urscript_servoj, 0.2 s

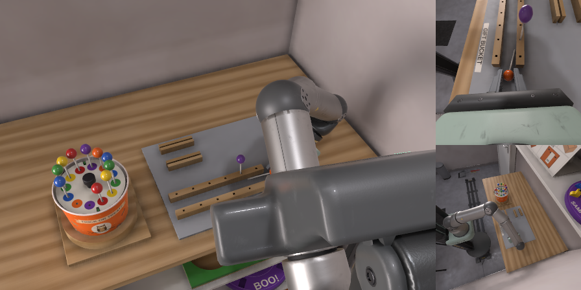R joints 8 61 -41 88 59 94 12, 499 -175 28, -9 70 -71, 99 12 0, 23. Torso joints 528. Camera -118 286 944, 61 -28 -74, -39 -92 3
servoj([0.1462, 1.0619, -0.7102, 1.5365, 1.0363, 1.6338, 0.2156])
rq_move(203)
set_torso([0.528])

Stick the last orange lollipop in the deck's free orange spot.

servoj([0.1460, 1.0571, -0.7114, 1.5380, 1.0340, 1.6360, 0.2172])
rq_move(254)
